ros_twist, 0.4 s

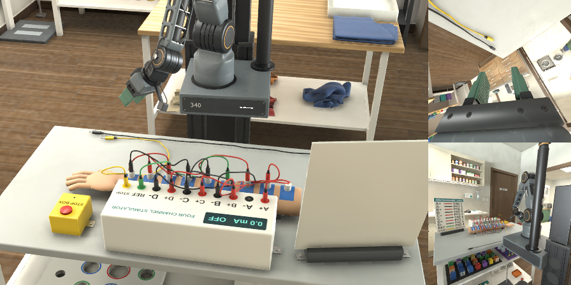R 329 -231 174, -8 -65 -75, 86 -42 28, 44. Base. Camera 1871 183 1035, -83 -8 -54, -10 99 0

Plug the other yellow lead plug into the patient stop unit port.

twist: {linear: {x: -0.044, y: -0.085, z: -0.121}, angular: {x: -0.31, y: 0.44, z: 0.43}}
gripper: {position: 0.044}
cmd_vel: {linear: {x: 0.000, y: 0.000}, angular: {z: 0.000}}
